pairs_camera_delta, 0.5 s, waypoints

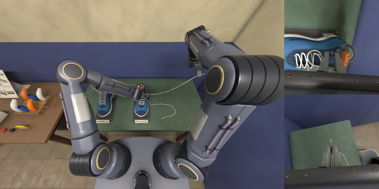R 335 -121 559, 47 56 68, -12 81 -58, 4. L -34 -10 781, 0 -2 100, 0 -100 -2, 13. Base. Head 0 54. Camera 803, 0 -59 -81

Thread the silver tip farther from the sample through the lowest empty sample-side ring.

R: position x=+36 y=-12 z=-25 rotation rx=-1.1 ry=+6.6 rz=-3.3 grip=-4 | L: position x=+0 y=+0 z=+0
